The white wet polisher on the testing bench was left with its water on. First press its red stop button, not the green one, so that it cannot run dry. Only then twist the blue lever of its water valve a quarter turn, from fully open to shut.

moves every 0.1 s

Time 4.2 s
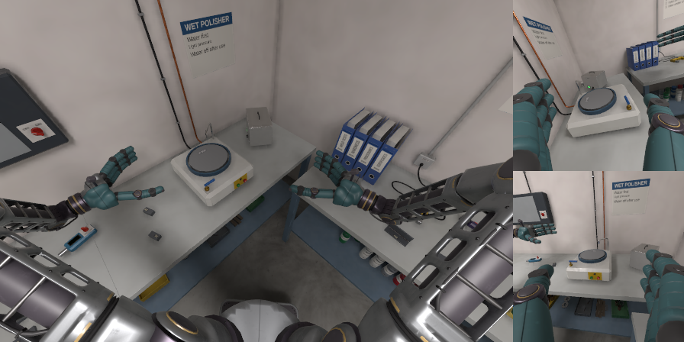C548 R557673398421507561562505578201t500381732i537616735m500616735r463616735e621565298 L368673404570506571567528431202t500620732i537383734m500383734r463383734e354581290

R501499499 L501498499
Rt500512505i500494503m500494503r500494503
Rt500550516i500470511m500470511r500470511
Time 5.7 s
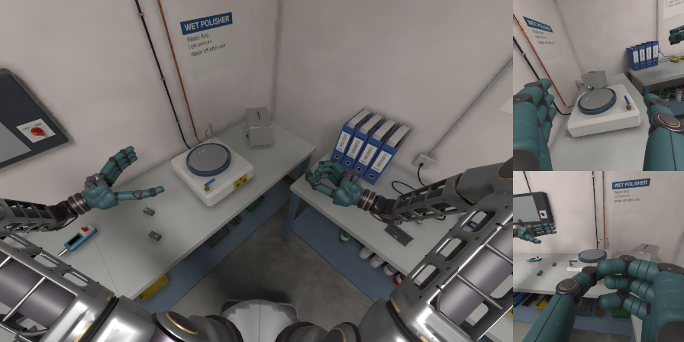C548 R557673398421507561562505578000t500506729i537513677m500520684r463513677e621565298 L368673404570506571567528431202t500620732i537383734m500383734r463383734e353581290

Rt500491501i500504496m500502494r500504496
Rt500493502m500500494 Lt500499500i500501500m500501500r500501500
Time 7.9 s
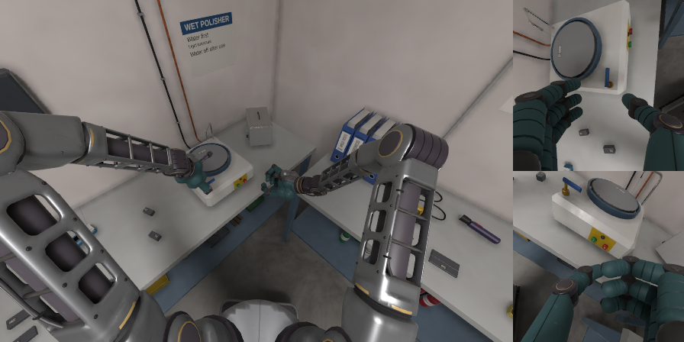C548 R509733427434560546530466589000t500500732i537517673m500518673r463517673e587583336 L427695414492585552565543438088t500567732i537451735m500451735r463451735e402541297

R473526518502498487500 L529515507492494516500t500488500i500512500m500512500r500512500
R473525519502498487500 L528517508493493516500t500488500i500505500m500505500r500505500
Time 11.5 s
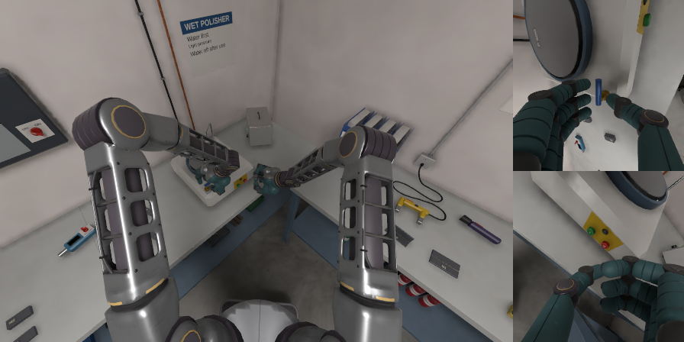C548 R501746439449573546515455588000t500501732i537517673m500518673r463517673e569589345 L433721425457584535558555440032t500532731i537471734m500471734r463471734e421565336

R535482485 L495509502t500496500i500504500m500504500r500504500
R523486491t500499500 L496505502t500496500i500504500m500504500r500504500
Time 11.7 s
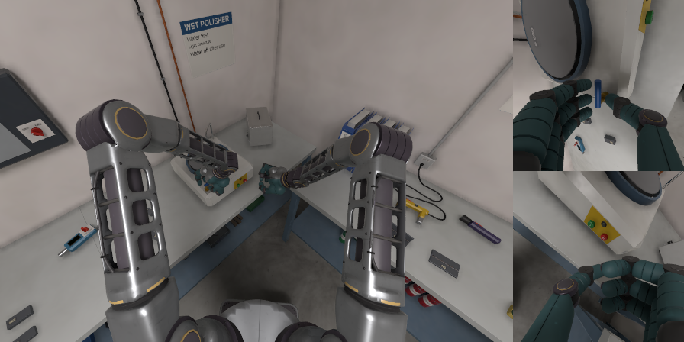C548 R507742437449573546515455588000t500501732i537517673m500518673r463517673e574585342 L432723425457583535558555440027t500529731i537474734m500474734r463474734e421567337

R512492496 L498502501501500500500t500496500i500504500m500504500r500504500
Lt500496500i500504500m500504500r500504500
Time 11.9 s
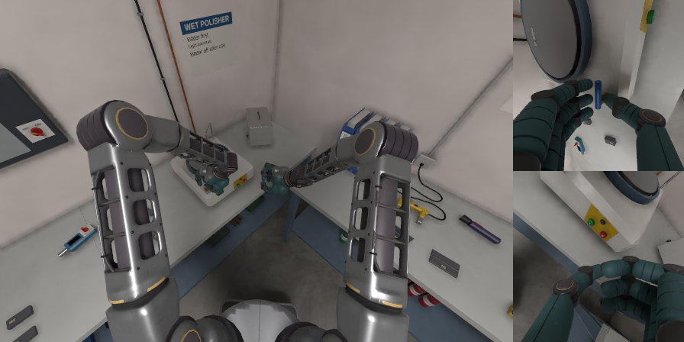C548 R509741437448573545515456588000t500500732i537517673m500518673r463517673e576583340 L431724426457583535558555440023t500527731i537476734m500476734r463476734e421568338

Lt500496500i500504500m500504500r500504500
Lt500496500i500504500m500504500r500504500
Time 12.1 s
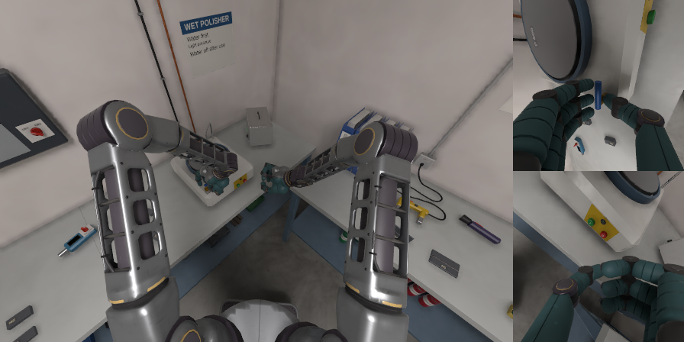C548 R509741437448573545514456589000t500500732i537517673m500518673r463517673e576583340 L431724426457583535558555440018t500525731i537478734m500478734r463478734e421568337

Lt500496500i500504500m500504500r500504500
R500498498 L501498499500501500500t500496500i500504500m500504500r500504500
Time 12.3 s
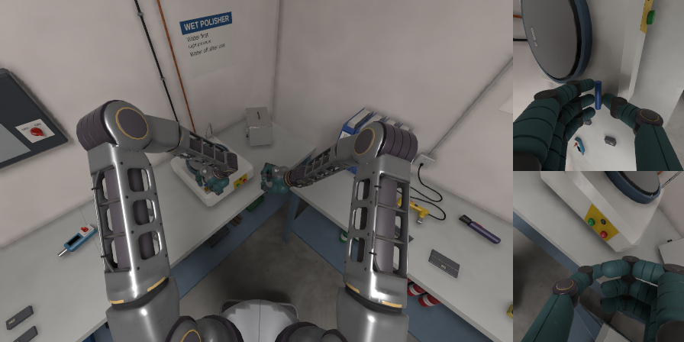C548 R509741437448573545514456589000t500500732i537517673m500518673r463517673e576583340 L431723426457583535558555440014t500523731i537480734m500480735r463481734e421568338

L501498498500506500500t500496500i500505500m500499500r500504500
L500498496500512500500t500501500i500499500m500499500r500504500
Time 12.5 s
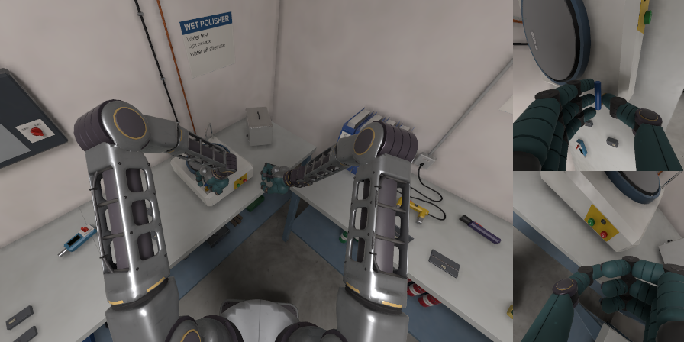C548 R509741437448573544514456589000t500500732i537517673m500518673r463517673e576583340 L432723426459583538554555437014t500522732i537479736m500479735r463483734e420567337

L500498494500517500500i500500499r500504500
L500499494500520500500t500502500r500504500
